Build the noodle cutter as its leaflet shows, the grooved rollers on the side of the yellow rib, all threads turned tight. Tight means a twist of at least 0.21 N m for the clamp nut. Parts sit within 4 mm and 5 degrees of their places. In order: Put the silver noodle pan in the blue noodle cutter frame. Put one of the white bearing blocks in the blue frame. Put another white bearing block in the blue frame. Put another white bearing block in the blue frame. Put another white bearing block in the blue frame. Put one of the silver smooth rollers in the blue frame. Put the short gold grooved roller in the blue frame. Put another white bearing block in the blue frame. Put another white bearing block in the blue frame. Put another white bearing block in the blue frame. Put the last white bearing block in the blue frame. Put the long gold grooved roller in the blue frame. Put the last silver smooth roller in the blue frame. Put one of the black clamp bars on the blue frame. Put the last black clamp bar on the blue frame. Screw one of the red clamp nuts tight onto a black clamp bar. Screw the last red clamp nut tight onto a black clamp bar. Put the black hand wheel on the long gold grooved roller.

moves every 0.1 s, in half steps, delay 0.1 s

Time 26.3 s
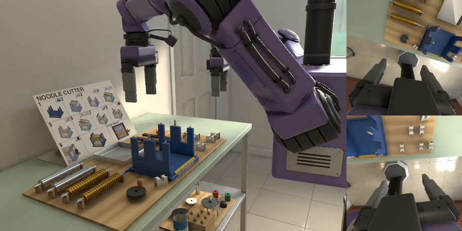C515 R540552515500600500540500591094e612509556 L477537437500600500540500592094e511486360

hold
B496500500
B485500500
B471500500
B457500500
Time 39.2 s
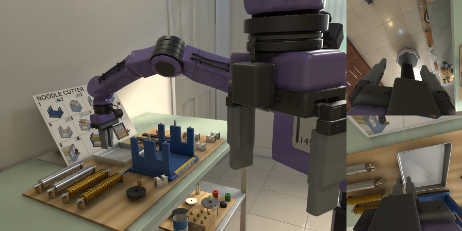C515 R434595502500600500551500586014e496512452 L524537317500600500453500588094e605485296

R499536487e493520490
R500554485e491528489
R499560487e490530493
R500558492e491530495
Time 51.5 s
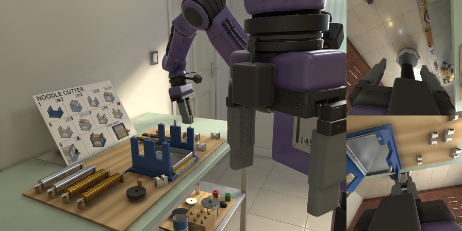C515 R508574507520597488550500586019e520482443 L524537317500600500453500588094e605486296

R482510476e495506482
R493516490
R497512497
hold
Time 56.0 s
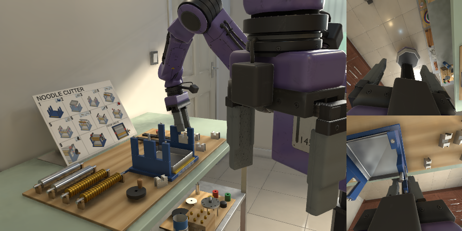C515 R506578506518598490550500587032e519483442 L524537317500600500453500588094e605485296

R515424584507500512500
R518462611507500512500
R522506627507500512500
R523540629509500513500
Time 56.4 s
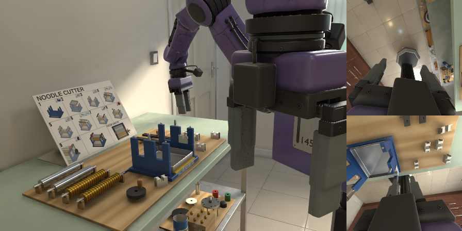C515 R508569520511599493550500587032e521480450 L524537317500600500453500588094e605485296

R522568619509498513500e481522609
R521586608509498513500e480532607
R517598592509498513500
R515600579509500511500
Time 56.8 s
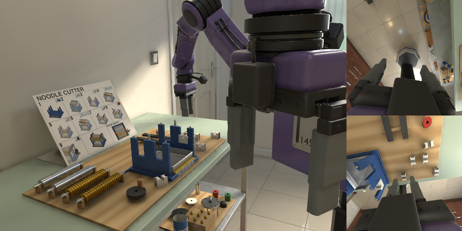C515 R511580538504600497549501587032e519484467 L524537317500600500453500588094e605486296

R511590557
R507572533
R504546516
hold
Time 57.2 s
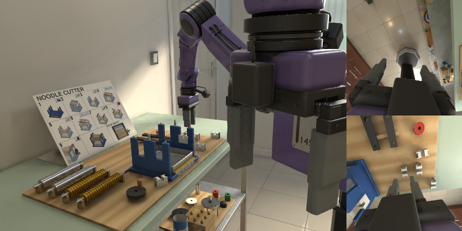C515 R513593545501600499549500587032e518488477 L524537317500600500453500588094e605486296

hold
R500504500
hold
hold
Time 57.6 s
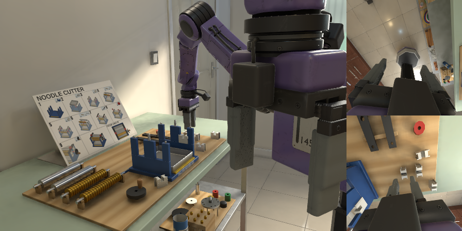C515 R513594545501600500549500587032e518489478 L524537317500600500453500588094e605486296

R500520500499502502500
R500540500
R500558500499504502500
R499564502
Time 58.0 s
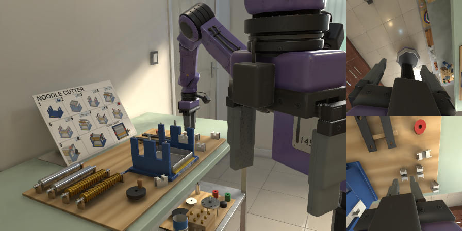C515 R513599545500600500550500586032e517491480 L524537317500600500453500588094e605486296

R500562500
R500554500
R500536500
hold
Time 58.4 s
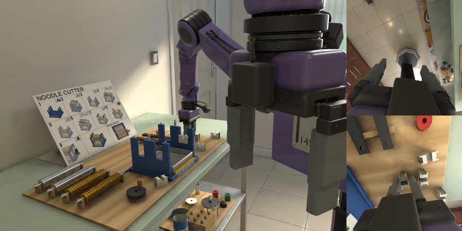C515 R513607545500600500551500586032e516494484 L524537317500600500453500588094e605486296

hold
hold
hold
R500500500500500500468
hold
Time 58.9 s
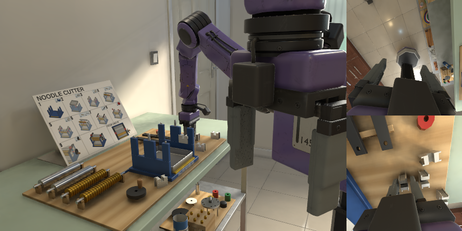C515 R513608545500600500551500586032e516495485 L524537317500600500453500588094e605486296

hold
hold
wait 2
R501496498
R499478496e497490482
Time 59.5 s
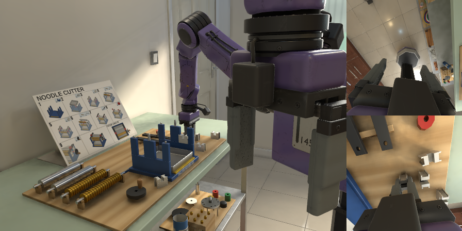C515 R513608545500600500551500586019e516495485 L524537317500600500453500588094e605486296

R495456490e499480468
R481432474e500466444
R466416453e501456423
R453410432e502454405
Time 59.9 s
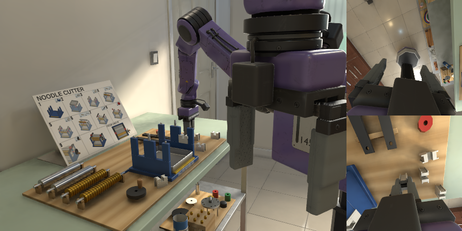C515 R510600542500600500551500586019e516490478 L524537317500600500453500588094e605485296

R444410419e505456395
R439410414
R437412409
R437412409500498500500
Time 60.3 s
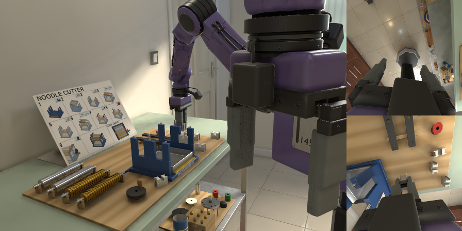C515 R501586529500600501551500586019e517484461 L524537317500600500453500588094e605485296

R438416411
R445432422
R454454435e513494439
R470484458
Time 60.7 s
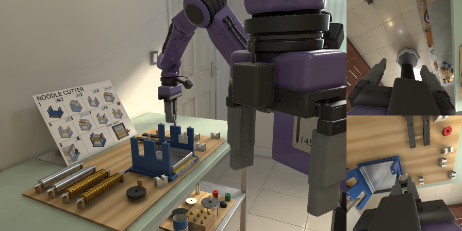C515 R492574517500600501550499586019e521480448 L524537317500600500453500588094e605485296

R484506477
R492514491
R497512497
hold
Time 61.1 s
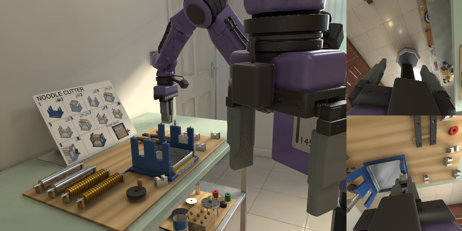C515 R490575514500600501550500586019e520481446 L524537317500600500453500588094e605486296

hold
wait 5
R502500501
R502502501
R501504502498500501500
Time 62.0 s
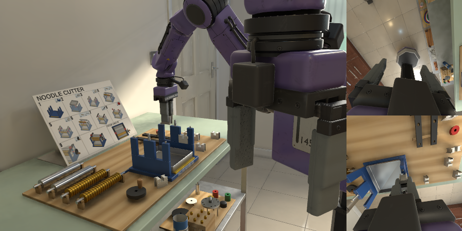C515 R490576514500600501550500586019e520481446 L524537317500600500453500588094e605486296

R499508502
R500510500
R500512500
R500512500
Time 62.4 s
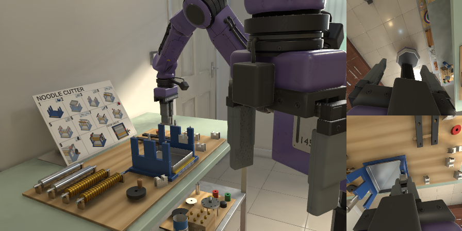C515 R490577514499600499550501586019e520481447 L524537317500600500453500588094e605486296

R500512500
R500510500
hold
hold
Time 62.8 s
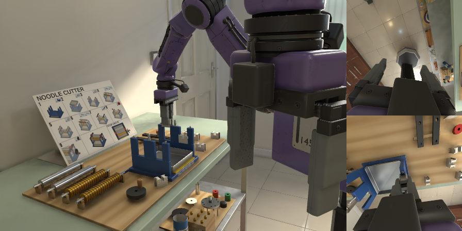C515 R490579514499600499550501586019e519482448 L524537317500600500453500588094e605486296

hold
hold
R500518500
R500536500
R502556501
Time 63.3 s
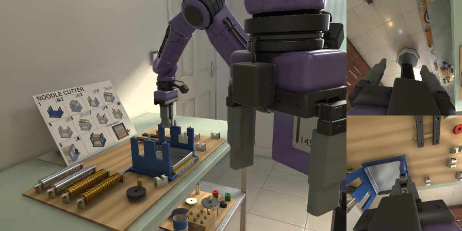C515 R490581514499600500550501586019e518482448 L524537317500600500453500588094e605486296

R500562500e472520517
R500558500e475520516
R502546501
R502530499
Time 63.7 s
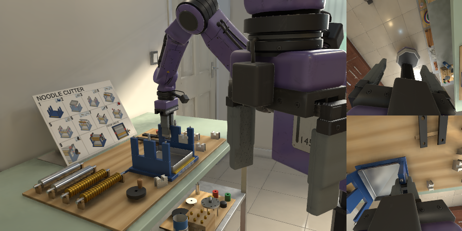C515 R490590514499600499550501586019e515485451 L524537317500600500453500588094e605485296

hold
hold
hold
hold
R500500500501500498513
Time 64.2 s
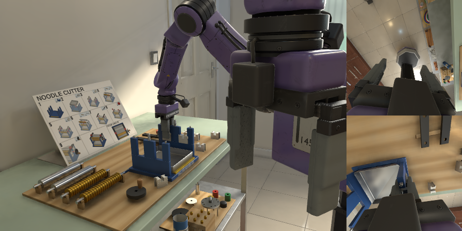C515 R490592514499600500550501586019e514486452 L524537317500600500453500588094e605485296

hold
hold
hold
R500488500
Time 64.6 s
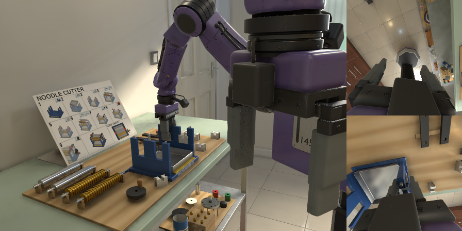C515 R490592514500600500550500586032e514486452 L524537317500600500453500588094e605485296

R500468500499498502500
R500438500499488502500
R501406498497472503500
R499388510494454505500e554458499
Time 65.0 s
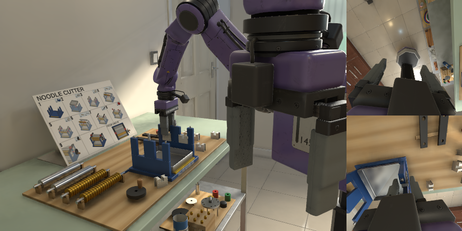C515 R490584514499600499546501589032e518483450 L524537317500600500453500588094e605485296

R496384530492436506500e555460526
R492406562491426508500e544472563
R489440597493424510500e519494593
R486472621493426510500e493518612
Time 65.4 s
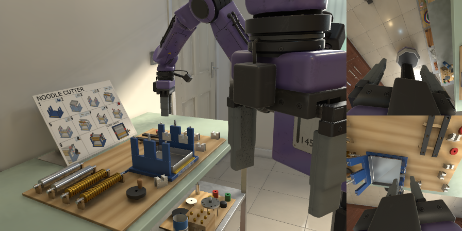C515 R489568521496600494511506599032e525478457 L524537317500600500453500588094e605486296

R484494635495428511500e474540618
R484510637497430512500e468558620
R484522635498430514500e473570623
R485538631498430514500e477582622
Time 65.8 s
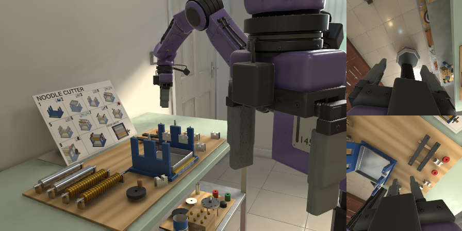C515 R486568542493599489472509596032e521485476 L524537317500600500453500588094e605486296

R484552627497430516500e485594625
R485568623499430516500e490608622
R485578618499432518500e499624618
R486584608501436519500e503638611
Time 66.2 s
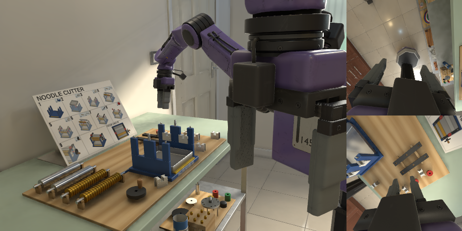C515 R484577562490598483438507578032e519501495 L524537317500600500453500588094e605485296

R486586598501440517500
R489582574502452515500
R491574545501468511500
R494556521
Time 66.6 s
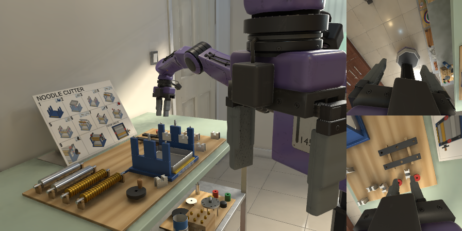C515 R482590575488597480418502557032e523522510 L524537317500600500453500588094e605486296

hold
hold
hold
hold
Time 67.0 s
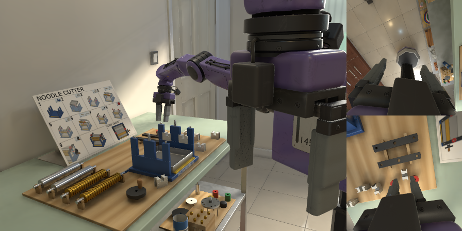C515 R482594575487597480416501555032e523526511 L524537317500600500453500588094e605485296

hold
R495520496499502502500
R492540491501504502500
R491558489
R489564488502504501500
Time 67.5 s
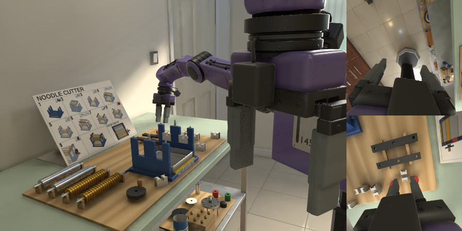C515 R481597575487597480417500556032e523527511 L524537317500600500453500588094e605485296

R491560489
R493552490500502500500
R494536492
hold
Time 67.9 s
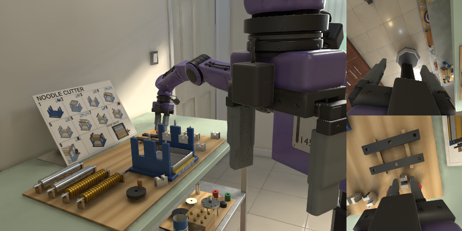C515 R480607573486597481418500557032e522530511 L524537317500600500453500588094e605485296

hold
hold
hold
R500500500500500500468
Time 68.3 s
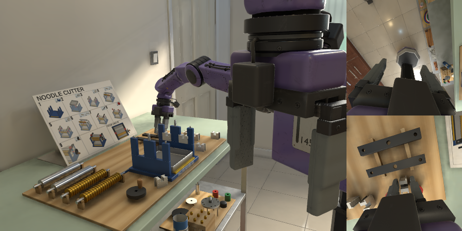C515 R479608573486597481418499557032e522530511 L524537317500600500453500588094e605485296

hold
hold
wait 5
Re509496505
hold
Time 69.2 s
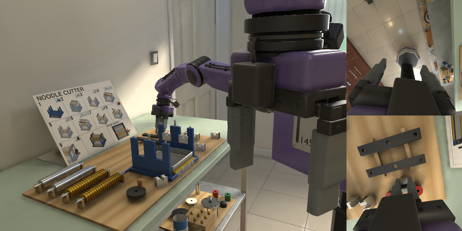C515 R479608573486597481418500557019e522530511 L524537317500600500453500588094e605485296

Re516496511
Re520494510
hold
R501486498500502500500e517482507
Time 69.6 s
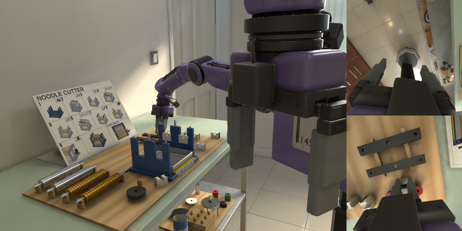C515 R479609573486597481418500557019e525529513 L524537317500600500453500588094e605485296

R500462494500504500500
R497436474501512498500
R493418444501528496500
R491408414502542494500
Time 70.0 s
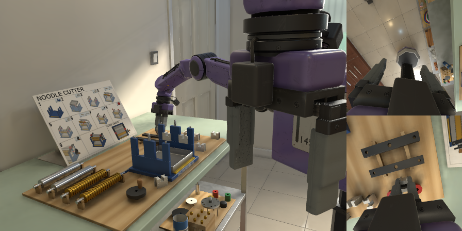C515 R479603571485597481420500560019e525519511 L524537317500600500453500588094e605485296

R490404391502552494500
R489406378502558494500
R488408374502560494500
R487414371502562494500
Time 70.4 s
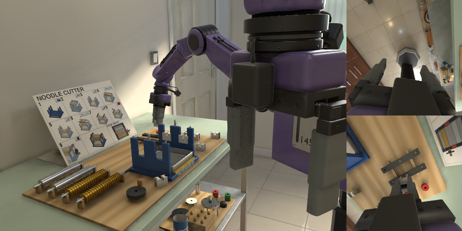C515 R477588555483598488440500580019e524495495 L524537317500600500453500588094e605485296

R485418371501564496500e495408357
R485428365501564496500e498426349
R484438360501564498500e501440346
R482456353500564500500e505456345
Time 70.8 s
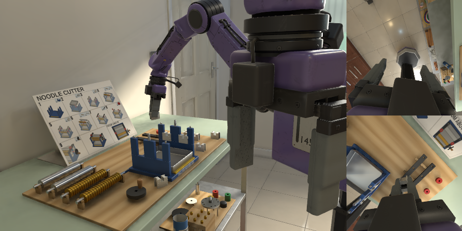C515 R475577538482598494466499594019e524484478 L524537317500600500453500588094e605485296

R482472351499564502500e507470346
R482486347499564502500
R482494347499564504500
R482498347499562504500
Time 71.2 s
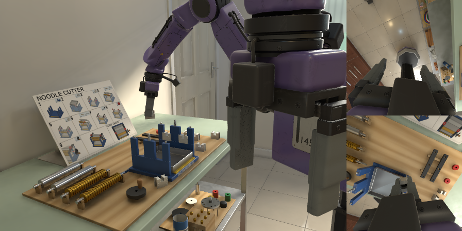C515 R471570512480598503505498600019e526477447 L524537317500600500453500588094e605485296

R484502346498562506500
R484504354498560506500e532528359
R486510367498554506500e533530378
R488520397498542506500e527522420
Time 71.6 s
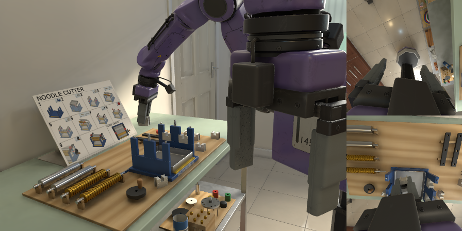C515 R468570489479597510538499593019e531480425 L524537317500600500453500588094e605485296

R492530435e514510465
R495532467e502502492
R497524489e497500503
hold
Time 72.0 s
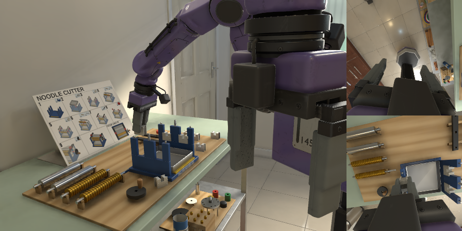C515 R467574479479597512550500586019e532481421 L524537317500600500453500588094e605485296

R501506498
hold
hold
hold
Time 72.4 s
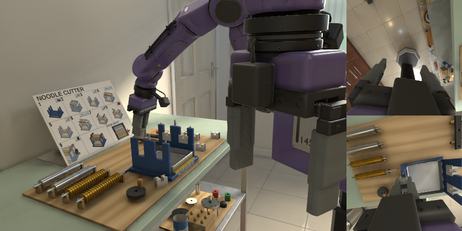C515 R467575478479597512551500586019e532481421 L524537317500600500453500588094e605485296

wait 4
R500500500500502500500
R498504499
R498506499
R499510498
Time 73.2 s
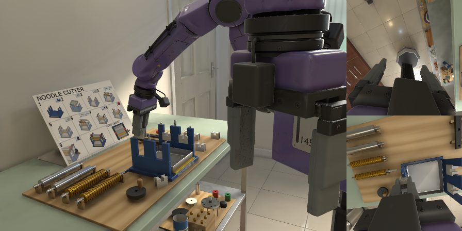C515 R467576478479597512551500586019e532482421 L524537317500600500453500588094e605485296

R501512498
R500512500
R502512501
R500512500
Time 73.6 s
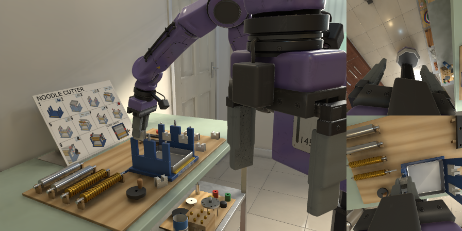C515 R467577478479597512551500586019e531482421 L524537317500600500453500588094e605485296

R500510500
hold
hold
hold
